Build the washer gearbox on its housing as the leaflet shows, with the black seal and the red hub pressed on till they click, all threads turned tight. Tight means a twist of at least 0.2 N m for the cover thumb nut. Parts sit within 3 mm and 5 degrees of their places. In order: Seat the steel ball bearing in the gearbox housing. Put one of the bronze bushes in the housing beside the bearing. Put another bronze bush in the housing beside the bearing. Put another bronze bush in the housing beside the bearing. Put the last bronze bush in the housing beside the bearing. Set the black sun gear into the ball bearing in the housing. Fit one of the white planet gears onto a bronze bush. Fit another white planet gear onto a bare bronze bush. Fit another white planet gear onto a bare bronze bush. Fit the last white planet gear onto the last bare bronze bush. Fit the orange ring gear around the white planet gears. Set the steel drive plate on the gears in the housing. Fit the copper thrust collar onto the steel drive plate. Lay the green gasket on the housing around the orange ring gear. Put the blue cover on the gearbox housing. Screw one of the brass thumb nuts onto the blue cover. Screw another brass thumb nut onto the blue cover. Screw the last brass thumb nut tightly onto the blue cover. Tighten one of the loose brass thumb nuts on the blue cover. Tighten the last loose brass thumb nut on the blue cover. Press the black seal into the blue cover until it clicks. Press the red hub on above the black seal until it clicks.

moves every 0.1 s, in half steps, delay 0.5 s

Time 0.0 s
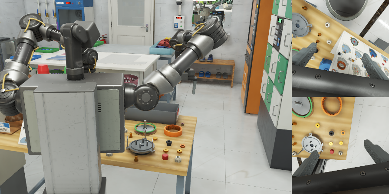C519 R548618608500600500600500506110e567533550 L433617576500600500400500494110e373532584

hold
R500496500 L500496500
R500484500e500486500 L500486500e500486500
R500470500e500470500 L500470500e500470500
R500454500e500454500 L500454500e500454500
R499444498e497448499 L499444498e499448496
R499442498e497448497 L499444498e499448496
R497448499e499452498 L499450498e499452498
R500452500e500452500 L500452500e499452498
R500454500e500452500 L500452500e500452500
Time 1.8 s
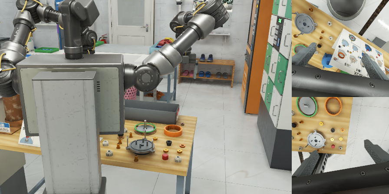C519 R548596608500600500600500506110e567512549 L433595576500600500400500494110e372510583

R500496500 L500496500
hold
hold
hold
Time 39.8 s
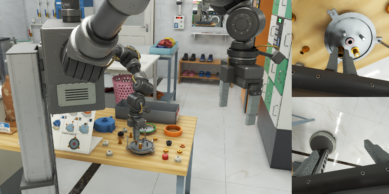C519 R555567416500600500526500403110e501482386 L488676589500600500551500414013e477576642

L500506500
hold
hold
L500500500500500500515
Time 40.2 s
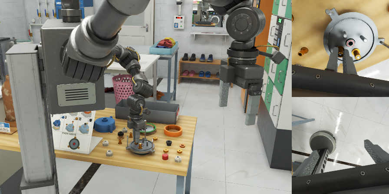C519 R555567416500600500526500403110e501482386 L488678589500600500551500414013e477577641

hold
hold
hold
hold
hold
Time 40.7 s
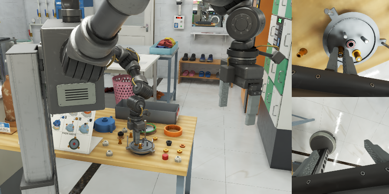C519 R555567416500600500526500403110e501482386 L488680589500600500551500414013e476578641

L498482501
L495462504
L477450517
L451456535
L427478551
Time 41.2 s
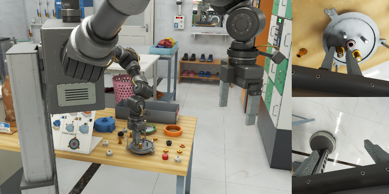C519 R555567416500600500526500403110e501482386 L488680589500600500551500414028e476578641

L419500558
L417518559
L424524554
L444526538e435496526
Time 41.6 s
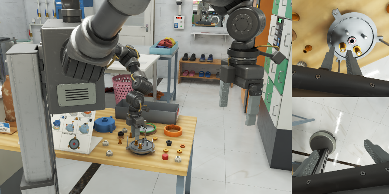C519 R555567416500600500526500403110e501482386 L486673591500600500551500414028e476575643

L466524523e463498514
L486516509e486502503
Le492504501
hold
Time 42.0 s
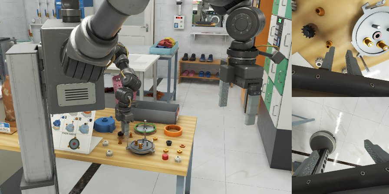C519 R554567416500600500526500403110e501482386 L471673602500600500551500414028e460572653

hold
hold
L500514500
L502530499
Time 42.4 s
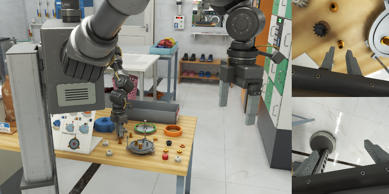C519 R555567416500600500526500403110e501482386 L465677606500600500551500414028e451572657

L502542499
L502544499
L500536500
L500524500
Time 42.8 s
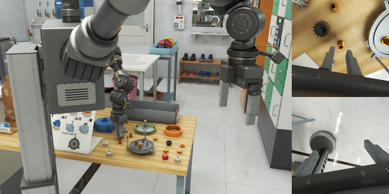C519 R555567416500600500526500403110e501482386 L465677606500600500551500414028e451572657

L500512500
hold
hold
hold
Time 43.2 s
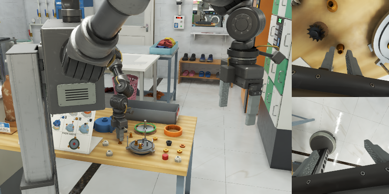C519 R555567416500600500526500403110e501482386 L465685606500600500551500414028e451576655

L500500500500500500472
hold
hold
hold
L503488497
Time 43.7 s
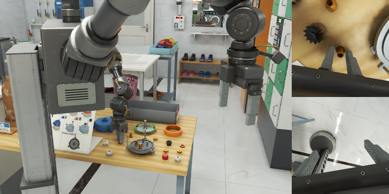C519 R555567416500600500526500403110e501482386 L465687606500600500551500414028e451578655

L509468496
L532448488
L561436479
L587434470501500502500
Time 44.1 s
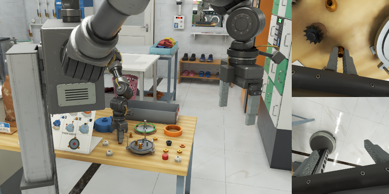C519 R555567416500600500526500403110e501482386 L465687606500600500551500414013e451578655

L601440466e599468467
L604452463e600470458
L604466463
L587486470
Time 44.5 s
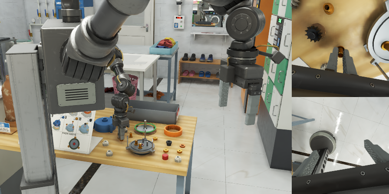C519 R554567416500600500526500403110e501482386 L469681604501600500551499414013e452576655

L553510482
L523520493
L506514498
hold
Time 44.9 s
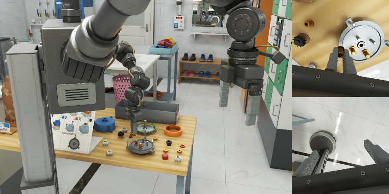C519 R555567416500600500526500403110e501482386 L487670598500600500551500414013e469570650

hold
hold
hold
L500504500
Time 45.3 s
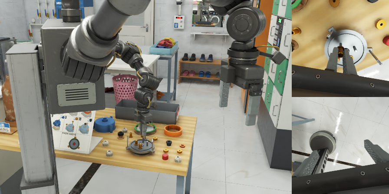C519 R555567416500600500526500403110e501482386 L497671594499600500551500414013e478570643

L500508500
L500512500
L500512500
L498512501
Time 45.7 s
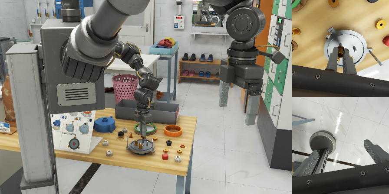C519 R555567416500600500526500403110e501482386 L497671594500600500551500414013e478570643

L498512501
L500512500
L500512500
L500512500
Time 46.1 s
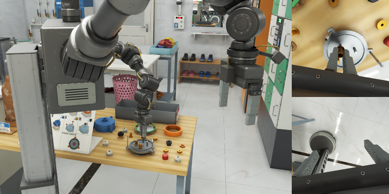C519 R555567416500600500526500403110e501482386 L497673594500600500551500414013e478571643

L498512501
L500514500
L500514500
L500512500
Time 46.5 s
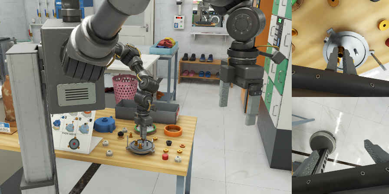C519 R555567416500600500526500403110e501482386 L497675594500600500551500414013e478573643

L500512500
hold
hold
hold
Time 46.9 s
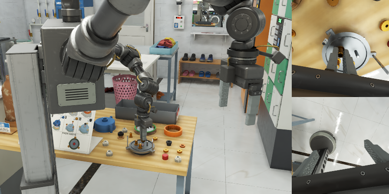C519 R555567416500600500526500403110e501482386 L497678594500600500551500414013e477574642

L498500501500500500515
hold
hold
hold
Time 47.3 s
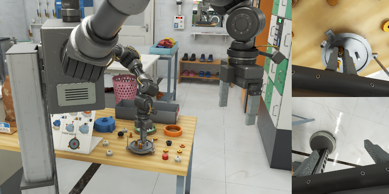C519 R555567416500600500526500403110e501482386 L497680594500600500551500414013e477576642

L500500500
hold
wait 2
L500482500
L499462503
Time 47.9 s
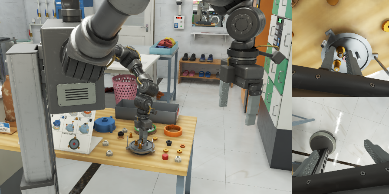C519 R555567416500600500526500403110e501482386 L497680594500600500551500414028e477576642

L490442519
L477440541
L462460563e445458553
L450488578e427470555
L447512586e416482551
L447522586e412488546
L449528581
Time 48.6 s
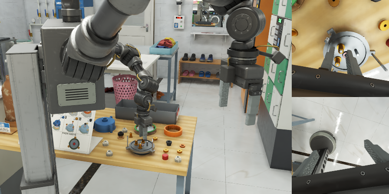C519 R555567416500600500526500403110e501482386 L497674595500600500551500414028e476572644

L455530573
L467528553
L481524535
L490516514
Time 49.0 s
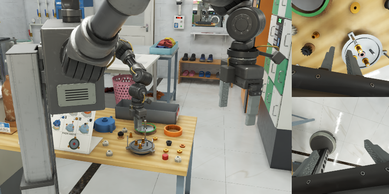C519 R555567416500600500526500403110e501482386 L488670609500600500551500414028e464566654

hold
hold
hold
hold
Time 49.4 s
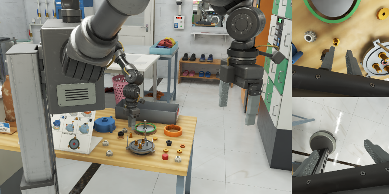C519 R555567416500600500526500403110e501482386 L480675623500600500551500414028e450565660

L502514499
L502530499
L502542499
L503544501
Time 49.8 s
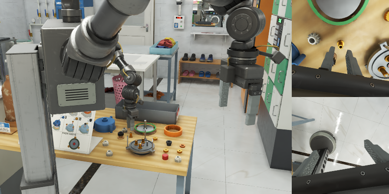C519 R555567416500600500526500403110e501482386 L479677625500600500551500414028e449566660

L500538500
L500526500
hold
hold
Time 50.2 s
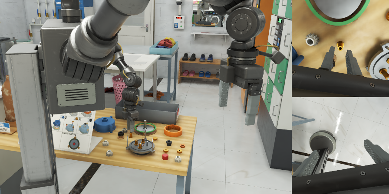C519 R555567416500600500526500403110e501482386 L479681625500600500551500414028e449567659

L500500500
hold
hold
L500500500500500500472
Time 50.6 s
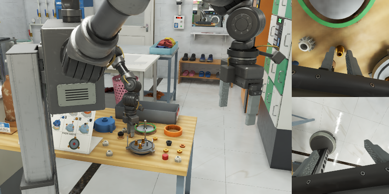C519 R555567416500600500526500403110e501482386 L479687625500600500551500414028e451572657

hold
hold
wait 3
L501488497
L504466492
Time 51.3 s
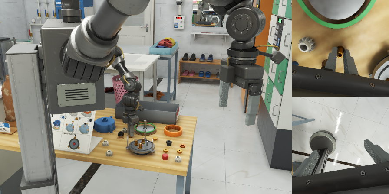C519 R555567416500600500526500403110e501482386 L479687625500600500551500414013e451572657

L514446475
L532432448e537472497
L547434420e566480484
L557442406500500500500e590490466
L560458398e599502452
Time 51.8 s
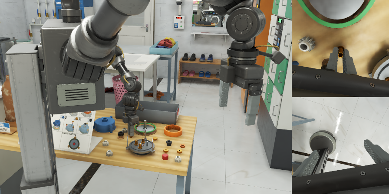C519 R555567416500600500526500403110e501482386 L479686625500600500551500414013e451572657

L562466398e604504442
L560478398
L559490401
L547504416
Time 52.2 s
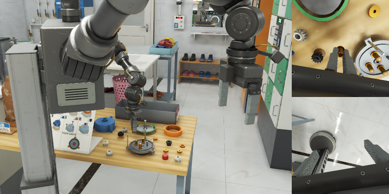C519 R554567416500600500526500403110e501482386 L485674614500600500551500414013e456567657

L532518448
L512522476
L504516494
hold
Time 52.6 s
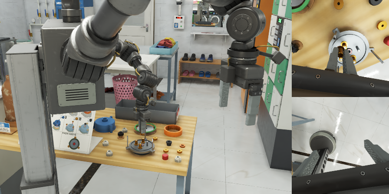C519 R555567416500600500526500403110e501482386 L497668595500600500551500414013e475568646

hold
hold
hold
L500502500
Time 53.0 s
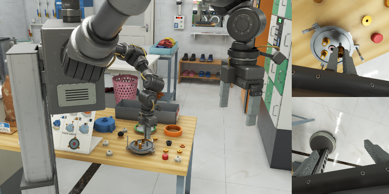C519 R555567416500600500526500403110e501482386 L503671585500600500551500414013e486572636

L501506502
L499510503
L500512500
L500512500
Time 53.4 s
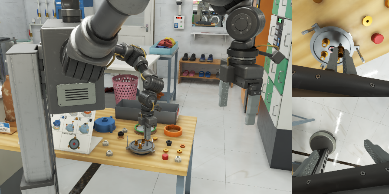C519 R555567416500600500526500403110e501482386 L503672585500600500551500414013e485573636

L500512500
L500512500
L500514500
L500514500
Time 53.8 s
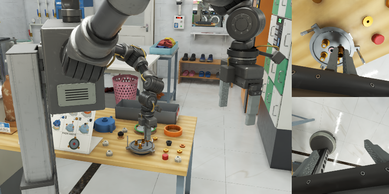C519 R555567416500600500526500403110e501482386 L503673585500600500551500414013e485573636

L498512501
L500512500
L500512500
L500514500
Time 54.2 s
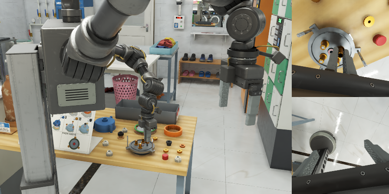C519 R555567416500600500526500403110e501482386 L503675585500600500551500414013e485575636

L500512500
L500508500
hold
hold
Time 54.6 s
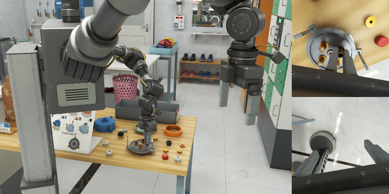C519 R555567416500600500526500403110e501482386 L503678585500600500551500414013e484576635

L500500500500498500515
hold
hold
hold
